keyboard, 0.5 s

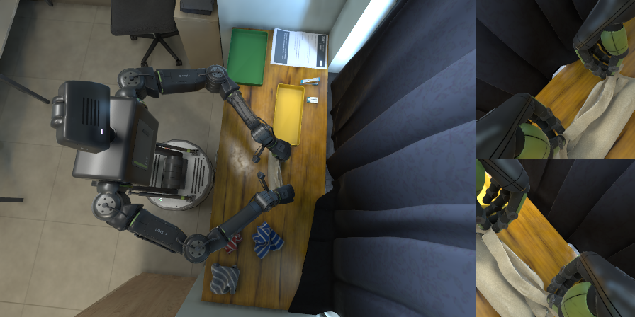R 199 1105 70, 3 100 5, 96 -4 28, 0, tips 15 44 122, 20 56 125, 4 53 124, -13 49 121, -28 51 110. L 189 1090 222, 5 100 -5, -93 7 37, 0, tips 16 -42 123, 22 -56 126, 4 -53 124, -13 -49 122, -27 -50 109. Base. Camera 1922, 0 98 20, 100 0 0

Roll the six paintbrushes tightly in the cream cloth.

R> a17 r4 s4 i1 l2 L> a8 f2 s1 k1 l1
